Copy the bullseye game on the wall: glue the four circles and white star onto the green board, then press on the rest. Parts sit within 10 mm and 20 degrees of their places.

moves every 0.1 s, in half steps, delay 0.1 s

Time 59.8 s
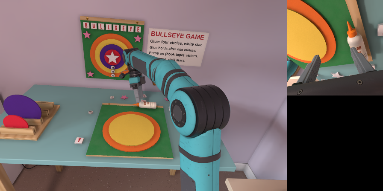C531 R505628449530592473519522596068

R501536523515470479500
R508528508509486490500
hold
hold
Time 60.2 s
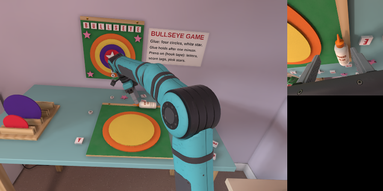C531 R503633455548587492499510600068

hold
hold
R500488502504500501500
R497480505508500500500
R500480510513500499500
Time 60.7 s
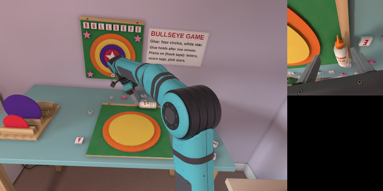C531 R504634455549587494498508600068

R504490509515502499500
R511504507
R516514504
R512512501504500499500
